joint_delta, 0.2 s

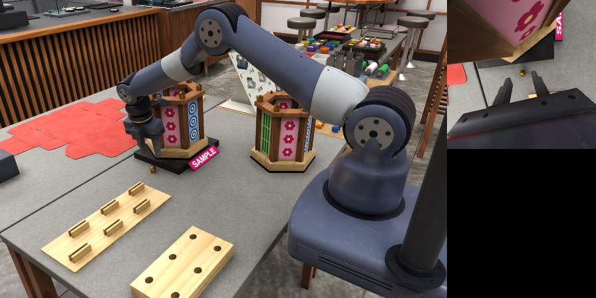R joints -2 73 45 -13 62 90, 691 -17 77, 3 -19 -98, -99 -14 0, 42. Torso joints 588. Base. Camera -20 666 628, 47 -73 -49, -84 -54 -1

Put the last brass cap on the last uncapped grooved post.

R499524491496485509500 B500500500
